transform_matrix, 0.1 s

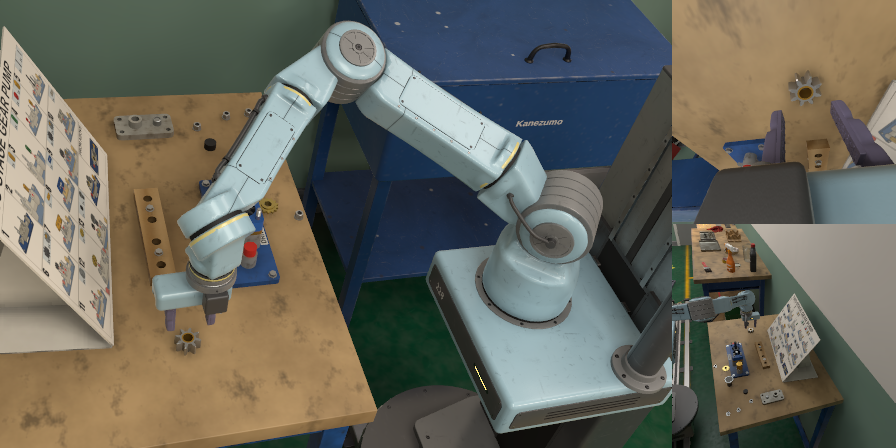R 602 3 55, -1 -1 -100, 100 4 -1, 47. Camera 821 788 1071, -32 -65 -69, -94 28 17
matrix: -0.040 0.999 -0.006 0.602 0.999 0.040 -0.012 0.003 -0.012 -0.007 -1.000 0.055; gripper: 0.047

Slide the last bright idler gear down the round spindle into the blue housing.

matrix: -0.039 0.999 -0.001 0.605 0.999 0.039 -0.001 0.009 -0.001 -0.001 -1.000 0.044
